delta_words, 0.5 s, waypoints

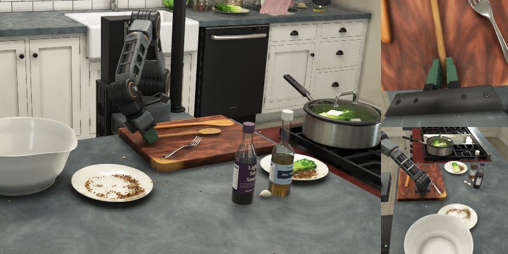R -93 666 1785, 45 85 27, 51 1 -86, 11. Camera 1638, 2 33 94, 100 -5 0

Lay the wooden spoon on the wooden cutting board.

R right 0 tipnear 1 open 25
